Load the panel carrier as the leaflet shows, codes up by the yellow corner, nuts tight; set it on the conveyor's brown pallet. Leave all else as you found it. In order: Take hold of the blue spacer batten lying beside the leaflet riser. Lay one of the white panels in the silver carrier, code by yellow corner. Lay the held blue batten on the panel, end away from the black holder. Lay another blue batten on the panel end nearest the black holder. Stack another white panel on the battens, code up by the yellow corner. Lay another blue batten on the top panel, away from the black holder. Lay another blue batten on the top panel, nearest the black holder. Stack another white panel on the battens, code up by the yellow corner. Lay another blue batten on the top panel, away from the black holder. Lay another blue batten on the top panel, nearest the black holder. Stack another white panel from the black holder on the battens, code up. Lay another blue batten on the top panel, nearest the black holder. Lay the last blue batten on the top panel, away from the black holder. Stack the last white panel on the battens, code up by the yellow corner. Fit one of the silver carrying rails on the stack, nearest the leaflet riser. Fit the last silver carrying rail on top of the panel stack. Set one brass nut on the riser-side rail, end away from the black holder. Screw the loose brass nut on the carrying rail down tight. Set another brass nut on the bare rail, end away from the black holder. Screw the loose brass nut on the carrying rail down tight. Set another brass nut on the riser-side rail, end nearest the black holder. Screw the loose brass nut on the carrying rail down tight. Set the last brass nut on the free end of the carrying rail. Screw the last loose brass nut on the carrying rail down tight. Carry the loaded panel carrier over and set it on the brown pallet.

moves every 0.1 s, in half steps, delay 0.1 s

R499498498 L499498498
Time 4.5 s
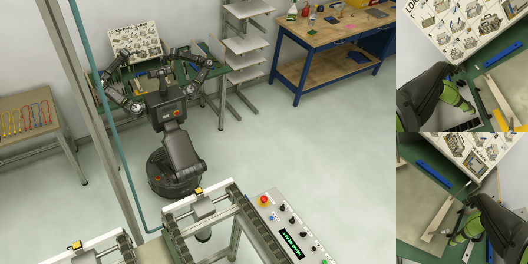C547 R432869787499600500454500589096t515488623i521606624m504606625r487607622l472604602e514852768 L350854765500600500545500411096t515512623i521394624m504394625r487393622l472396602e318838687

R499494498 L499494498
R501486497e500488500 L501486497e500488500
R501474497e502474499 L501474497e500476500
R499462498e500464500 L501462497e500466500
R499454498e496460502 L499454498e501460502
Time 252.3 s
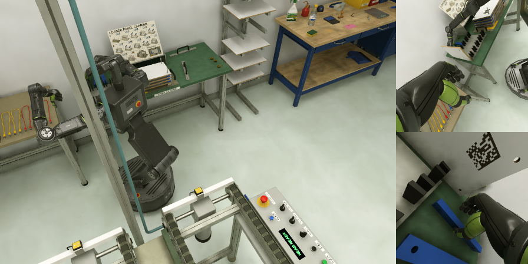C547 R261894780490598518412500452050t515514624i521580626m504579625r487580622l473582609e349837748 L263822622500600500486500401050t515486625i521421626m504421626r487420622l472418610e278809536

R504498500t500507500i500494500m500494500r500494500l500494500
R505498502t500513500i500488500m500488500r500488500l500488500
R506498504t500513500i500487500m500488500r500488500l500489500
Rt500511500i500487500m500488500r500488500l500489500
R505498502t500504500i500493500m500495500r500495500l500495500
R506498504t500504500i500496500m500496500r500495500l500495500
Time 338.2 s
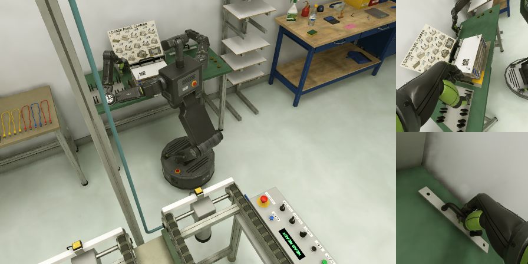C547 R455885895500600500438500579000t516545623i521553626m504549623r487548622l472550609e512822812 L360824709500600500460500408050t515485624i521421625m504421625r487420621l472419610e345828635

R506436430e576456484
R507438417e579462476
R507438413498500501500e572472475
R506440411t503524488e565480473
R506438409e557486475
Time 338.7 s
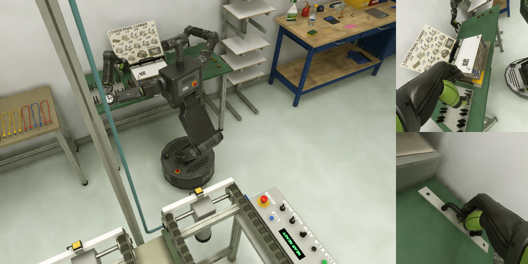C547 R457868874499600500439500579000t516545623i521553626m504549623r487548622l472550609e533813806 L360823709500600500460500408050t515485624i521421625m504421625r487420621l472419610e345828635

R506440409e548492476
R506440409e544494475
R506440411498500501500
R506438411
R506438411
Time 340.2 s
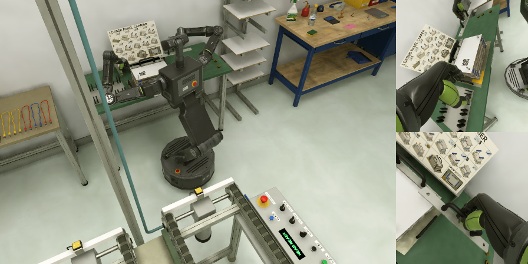C547 R442837800500600501443499582000t516545623i521553626m504549623r487548622l472550609e528794803 L360824709500600500460500408050t515485624i521421625m504421625r487420621l472419610e345828635

R439492410
R435496416498502501500
R429500421
R426502425e384454476
R425502427t503523489e387460467
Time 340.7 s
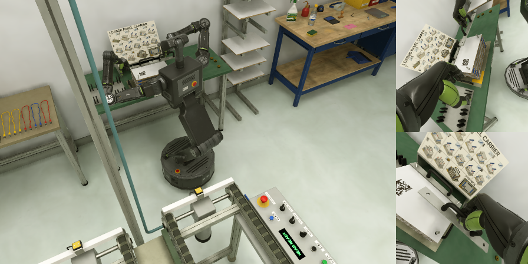C547 R424837778500600500445500584000t516545623i521552626m504548622r487548622l472550609e498779800 L360824709500600500460500408050t515485624i521421625m504421625r487420621l472419610e345828635

R425502429i498478489e391472461
R427504428498500501500l502497499e396482457
R431508431
R442516444l501498499
R461528462l499499500
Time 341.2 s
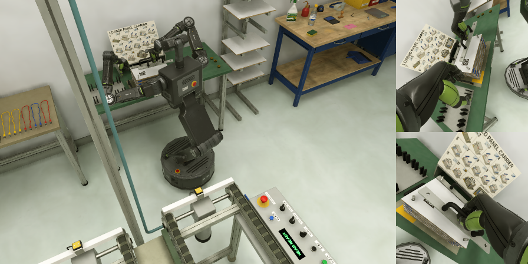C547 R404839759500600500445500584000t515546623i520552625m504549623r487548622l474547608e471775789 L360824708500600500460500408050t515485624i521421625m504421625r487420621l472419610e345828635

R481526480
hold
hold
R504496500
hold
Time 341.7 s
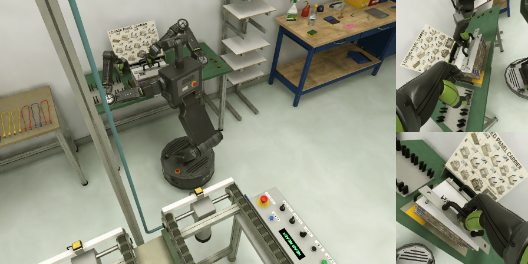C547 R400844755500600500445500584000t515546623i520552625m504549623r487548622l473547609e466776787 L360824709500600500460500408050t515485624i521421625m504421625r487420621l472419610e345828636

Rl499500500
Ri498477488
R503500503
hold
R504498500500502500500t504521490i497478489
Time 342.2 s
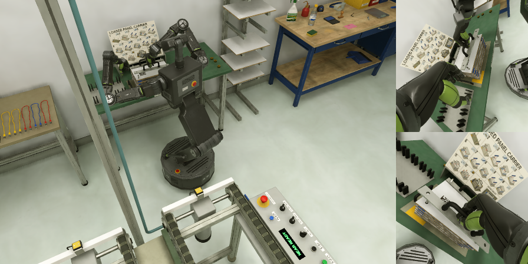C547 R399844755500600500445500584000t515546622i522552625m504549623r487548622l472548609e466776787 L360824708500600500460500408050t515485624i521421625m504421625r487420621l472419610e345828635

Rl501499499
hold
R503500501500498500500
R508512508501496497500t504522489
R510524513501494497500
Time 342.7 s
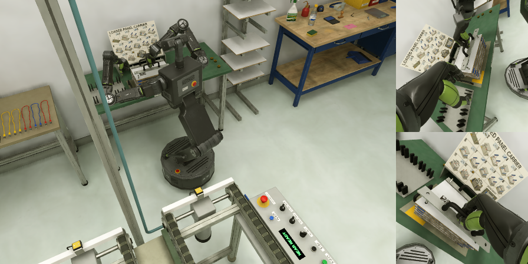C547 R399845755500600500445500584000t515545623i522552625m504549623r487548622l472547608e466777788 L360824708500600500460500408050t515485624i521421625m504421625r487420621l472419610e345828635

R508518508
R505506502500498500500
hold
hold
R504498498
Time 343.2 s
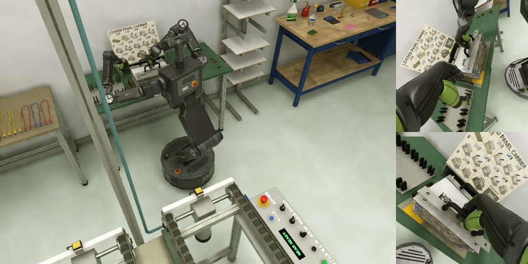C547 R400848757501600500443501582000t515545623i522552625m504549623r487548622l472547608e467778789 L360824708500600500460500408050t515485624i521421625m504421625r487420621l472419610e345828635

R504500498501500502500
R504500498499500503500i497477488
R504500498t505522490
R502504499
R502508499
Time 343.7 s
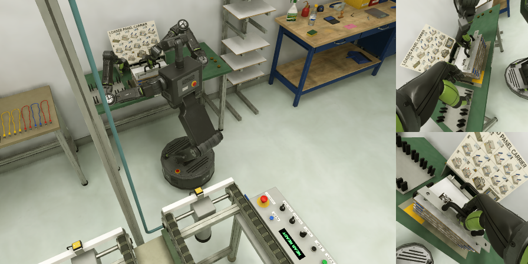C547 R400849757500600500443500582000t515545623i522551625m504549623r487548622l472547608e466779789 L360824708500600500460500408050t515485624i521421625m504421625r487420621l472419610e345828635

R504508498m500497498r500499500
R504508500m500496498
R504504500
hold
Ri497476488
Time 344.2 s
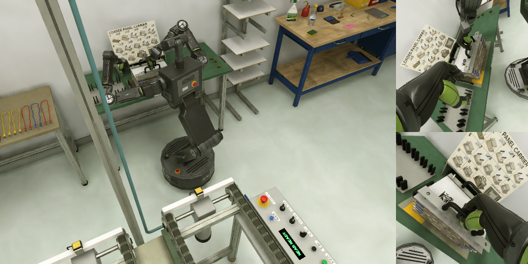C547 R401851757500600500443500582000t515545623i522551625m504548622r487547622l472547608e466780790 L360824708500600500460500408050t515485624i521421625m504421625r487420621l472419610e345828635

hold
R502498499t505523489
R501502497e495496493
R503506497
R504512498
R504518498i497476487
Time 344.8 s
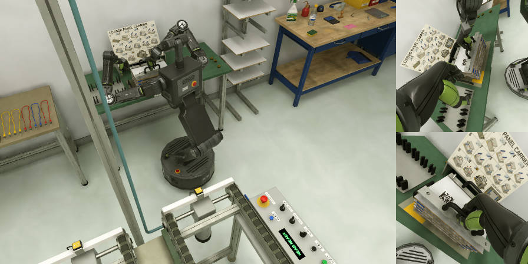C547 R400852756500600500443500582000t515545623i521551626m504548622r487547622l472547608e465780789 L360824708500600500460500408050t515485624i521421625m504421625r487420621l472419610e345828635

R503520501
R503520501
Rt506523489
R504502498l500501501
hold
